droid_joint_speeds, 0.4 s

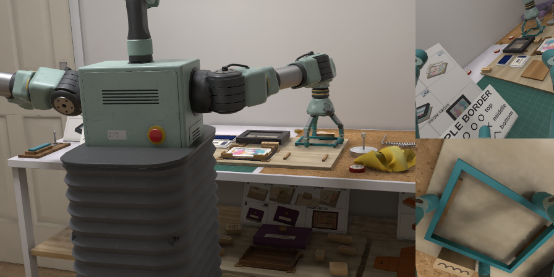R joints 94 38 -108 46 -106 97 75, 628 -412 830, 1 0 -100, 12 99 0, 123, tips 0 -68 146, 62 35 147, -61 34 146. L joints 30 103 -48 124 22 32 142, 434 316 1029, 65 -75 -10, -74 -66 11, 142, tips 0 82 147, 71 -41 147, -71 -41 147. Torso joints 268. Base. Camera -1410 -550 1313, 94 25 -22, 25 -97 -5

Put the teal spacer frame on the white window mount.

[0.00, 0.00, 0.00, 0.00, 0.00, 0.00, 0.00, 0.25, 0.000, -0.001, 0.003, -0.007, -0.004, 0.005, 0.009, -0.004, 0.004, 0.00, 0.00, 0.00, 0.00, 0.00, 0.00, 0.00, 0.00, 0.000, 0.000, 0.000, 0.000, 0.000, 0.000, 0.000, 0.000, 0.000, 0.000, 0.000, 0.000, 0.000]
